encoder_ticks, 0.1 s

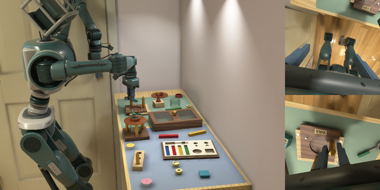R joints 94 6 -103 85 -85 78 -125, 438 42 922, -1 0 -100, -39 92 1, 23. L joints 163 21 -138 138 -37 49 -115, 264 117 1060, 0 0 -100, 0 -100 0, 110. Torso joints 401. Base. Camera 281 -1812 1594, 11 94 -33, 99 -13 -3
3114,2115,876,3015,1086,2932,629,23,3900,2283,476,3613,1632,2604,737,110,401,0,0,2048

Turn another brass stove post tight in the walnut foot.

3106,2119,886,3017,1076,2938,361,18,3900,2283,476,3613,1632,2604,737,110,401,0,0,2048
